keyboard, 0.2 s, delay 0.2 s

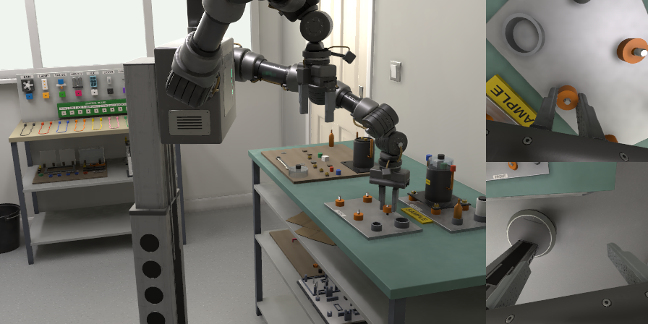R 172 274 1366, 0 100 0, 40 0 -91, 110. L 430 628 1634, 0 100 1, -83 0 56, 27. Base. Camera 666, -1 28 96, 100 3 0

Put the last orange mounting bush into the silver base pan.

L> f5 x2
